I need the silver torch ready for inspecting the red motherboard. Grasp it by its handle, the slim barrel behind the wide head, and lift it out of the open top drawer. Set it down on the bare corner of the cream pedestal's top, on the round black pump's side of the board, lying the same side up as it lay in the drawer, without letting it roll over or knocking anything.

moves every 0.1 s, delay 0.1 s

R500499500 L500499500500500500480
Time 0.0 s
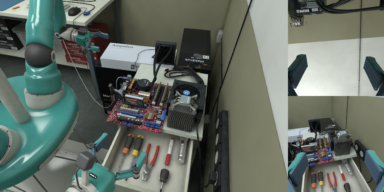C544 R488603317548512587587497452096e408547278 L448622474596512474528488595096e400545478

L505497497502502501500
L512495493504504503460
L520492488507507506500
L526490484509509507460
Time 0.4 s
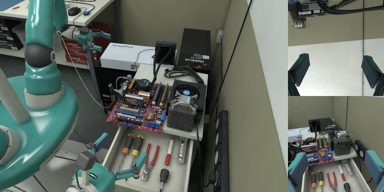C544 R488603317548512587587498451096e408547278 L451621472594516470532485594084e402543476

L529489480511510508460
L531489476512511509470
L532489472513511509500
L533489469514510509500
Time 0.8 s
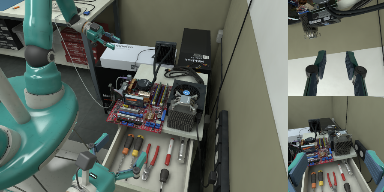C544 R488603317549512587587498451096e408547278 L464617463585533460549476584034e406533461

L531490466514509509500
L529492462514508509500
L527495460514508508500
L524497459514507506500
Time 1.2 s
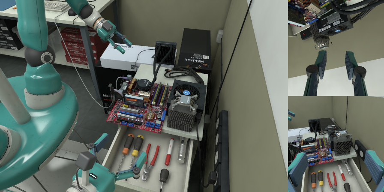C544 R488603317549512587587498451096e408547278 L478614448574553458563468571034e402526447

L521499459514507505500
L518500457514506504500
L517503456514505504500
L515507454514505504500
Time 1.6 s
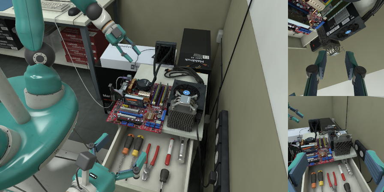C544 R488603317548512587587498451096e408547278 L488614430566566464572460557034e398525446

L514510452514505503500
L513512449514504502500
L511515448515504501500
L510516448515504499500
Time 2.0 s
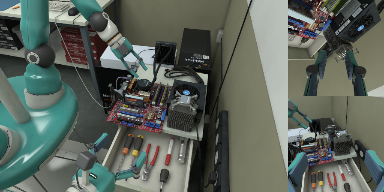C544 R488603317549512587587497451096e408547278 L494620410560576475577453543034e408527448

L510518449514505498500
L510521449514505498500
L510524451514504498500
L511526453514504497500
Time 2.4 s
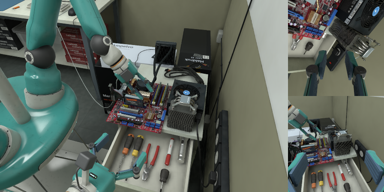C544 R488603317549512587587498451096e408547278 L499629388560579488579444526034e429530435

L512529456514504498500
L514533459514503498500
L516537463514503499500
L517540467514503500500
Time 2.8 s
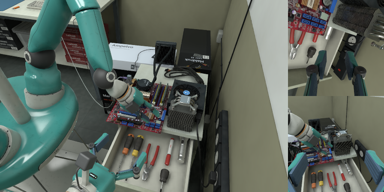C544 R488603317549512587587498451096e408547278 L505643370562579503578439510034e446539411

L520541473514503501500
L523543478515503502500
L526544484515502503500
L529545491515502504500
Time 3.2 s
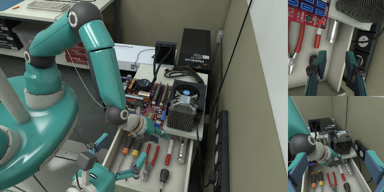C544 R488603317549512587587498451096e408547278 L515661359559578518580441493034e458557391

L529541498514503505500
L527536505513503505500
L523528509510502504500
L518521510508501503500
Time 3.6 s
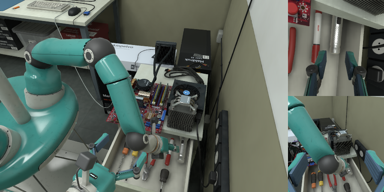C544 R488603317549512587587498451096e408547278 L526678358554578532584450480034e465579382

L511512508505501501500
L504504504
L501499501500500500500
hold
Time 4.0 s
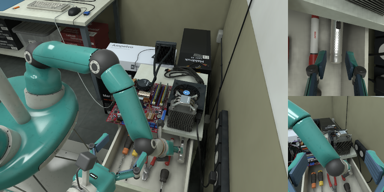C544 R488603317548512587587498452096e408547278 L530683361553577536585453476034e468588381

hold
L500498501
hold
hold
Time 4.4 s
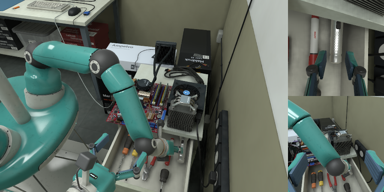C544 R488603317548512587587498452096e408547278 L530683361552577536585453476034e468588381

L500497501
hold
L500497500
hold
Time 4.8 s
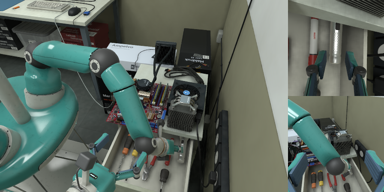C544 R488603317548512587587498452096e408547278 L530683361552577536585453476034e468588381

hold
L506508507501500500500
L513517513501500501500
L516522516501500501500
L515519514
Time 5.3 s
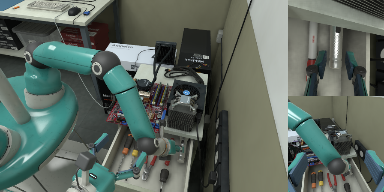C544 R488603317548512587587498451096e408547278 L533686364552577537585454476034e469592382

L512515511
L509510508500501500500
L505506506
L503502503
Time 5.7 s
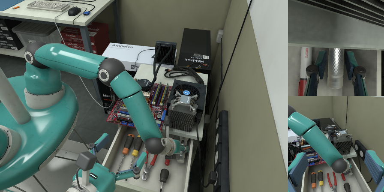C544 R488603317548512587587498451096e408547278 L538694369551577537586455475034e472599385

hold
L501500501500500500490
L500500501500500500490
L500500501500500500490
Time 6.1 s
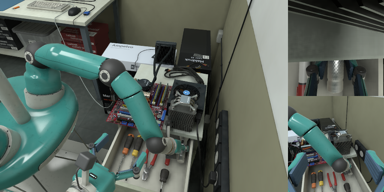C544 R488603317548512587587498452096e408547278 L539694370552577537586455475034e472600386

L500500500500500500485
hold
hold
L498497498499500500500
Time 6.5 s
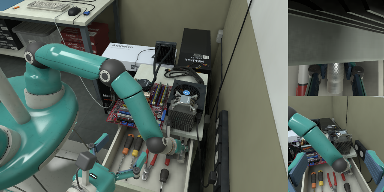C544 R488603317548512587587498452096e408547278 L539694370552577537586455475029e472600386

L496491493497499501500
L492485486495500501500
L489480479493501501500
L484480473492504502500
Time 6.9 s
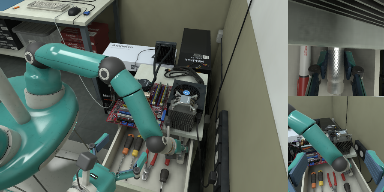C544 R488603317548512587587498452096e408547278 L538692367551579534586455477029e471597385

L480481468493508503500
L478483469496511502500
L479486474499514500500
L481488481502515499500
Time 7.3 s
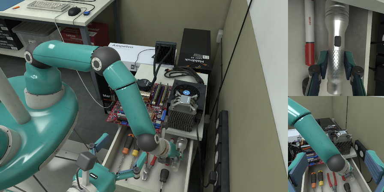C544 R488603317548512587587498452096e408547278 L530685354551583521585455472029e468586383

L483490487504515498500
L485491491505515497500
L486492494505514496500
L489492495504512496500
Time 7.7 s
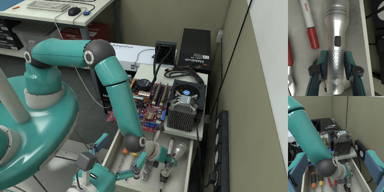C544 R488603317548512587587498452096e408547278 L523681347557581512575455452029e465579381

L491493496504510497500
L494495498503506498500
hold
L499498500
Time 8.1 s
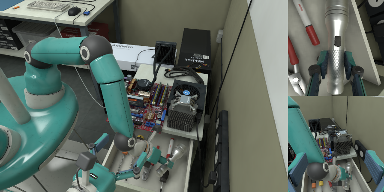C544 R488603317548512587587498452096e408547278 L519679346562578508565455439029e464576380

hold
hold
L499498500
hold
hold
L499498500
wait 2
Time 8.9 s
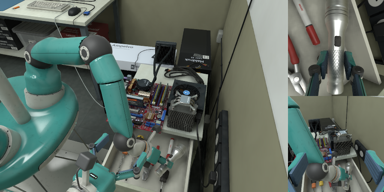C544 R488603317548512587587498452096e408547278 L519679346562578508565455439029e463576380

L491488500501501499500
L481476501501502498500
L473465502501502497500
L470461503502501497500
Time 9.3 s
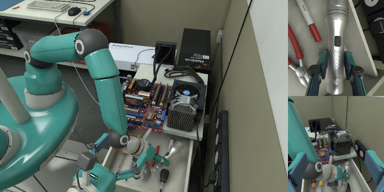C544 R488603317548512587587498452096e408547278 L514673346563577507563454437029e461571380

L468458505502501498500
L467457508502501498500
L468456514501500498500
L470457519501498498500
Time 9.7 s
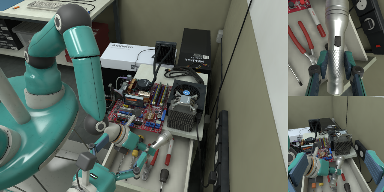C544 R488603317548512587587498452096e408547278 L500656348566575508560453435029e452555383

L476459527
L482462535502497500500
L489466542502496501500
L494470547501495501500
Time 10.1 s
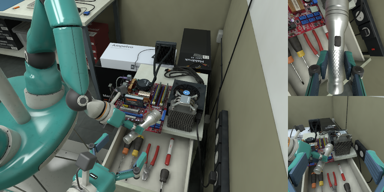C544 R488603317548512587587498452096e408547278 L491639360566574510562454437029e441540394

L499474550501495501500
L502477552501495501500
L506481552501495501500
L508484553501495501500
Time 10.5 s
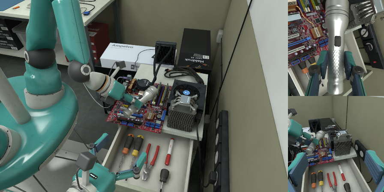C544 R488603317548512587587498452096e408547278 L490629381564575515567455441029e435531413

L509486553501495501500
L509488553501496501500
L509490554501496501500
L508491554501496500500
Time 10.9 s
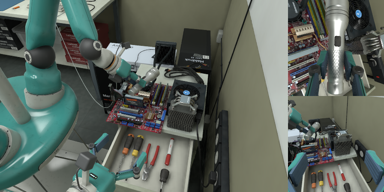C544 R488603317548512587587498452096e408547278 L493625404561577519571457444029e428528431

L507493554501496500500
L506496554501497500500
L503498554501497500500
L501500554500497499500
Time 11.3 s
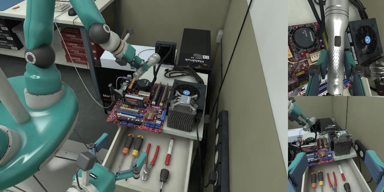C544 R488603317548512587587498452096e408547278 L496623427560577522574458448029e420528443

L498502554500497499500
L496505554501497500500
L493508553502498500500
L490511552502499500500
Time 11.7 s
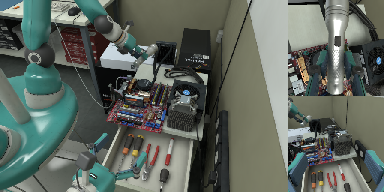C544 R488603317548512587587498452096e408547278 L494625450559577524576457450029e413528448

L487516548502499501500
L486519543503500502500
L487523534502502502500
L490525526502504502500
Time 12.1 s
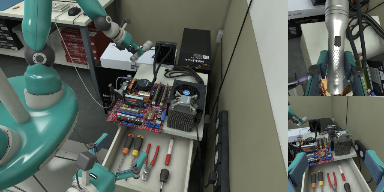C544 R488603317548512587587498452096e408547278 L489633470558577526576460449029e412529451

L494526517501507501500
L498526511500509500500
L504528504500512499500
L510529499499516498500
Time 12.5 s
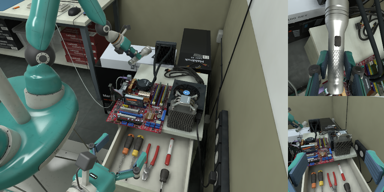C544 R488603317548512587587498452096e408547278 L487645476559578520571461441029e419534458

L515527494499517497500
L516523491498517496500
L515517490498515496500
L513514492498512497500
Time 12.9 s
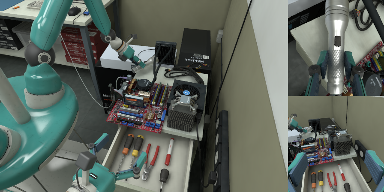C544 R488603317548512587587498451096e408547278 L493657474565576502553457427029e429544467

L512512493499507498500
L510510494500503499500
L506507497
L502503499
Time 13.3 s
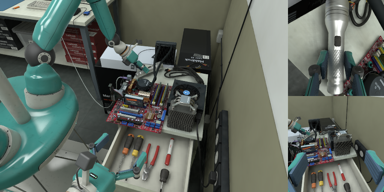C544 R488603317548512587587498451096e408547278 L498663471567574495545455423029e435551471

L500501500
hold
hold
L499500500500500500510
L499500500500500500508
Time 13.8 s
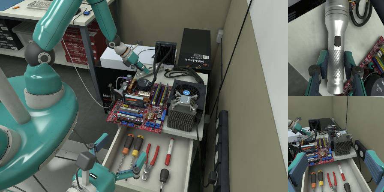C544 R488603317548512587587498452096e408547278 L498663471567574496545455423029e436552471

hold
hold
L497496501
L494488503
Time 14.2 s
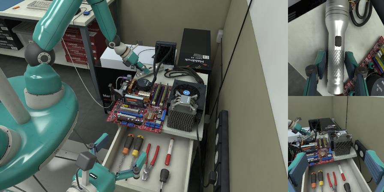C544 R488603317548512587587498452096e408547278 L498663471567574496545455423036e436552471

L490478507
L486470509
L483466510500500500540
L482464511500500500540
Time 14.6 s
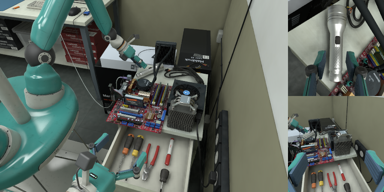C544 R488603317548512587587498452096e408547278 L493654474567574496545455423037e430545469

L483466510500500500540
L486471509500500500540
L491481506500500500540
L496491503500500500538
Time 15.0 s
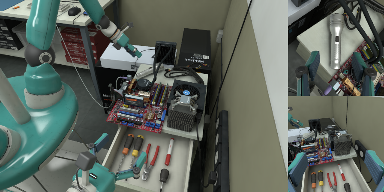C544 R488603317548512587587498452096e408547278 L487641478567574496545455423065e418536462

hold
hold
hold
hold
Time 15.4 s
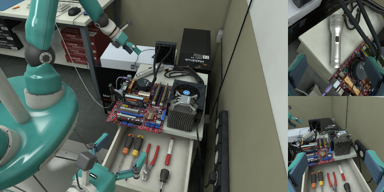C544 R488603317548512587587498452096e408547278 L486640478567574496545455423096e416535461

hold
hold
hold
hold
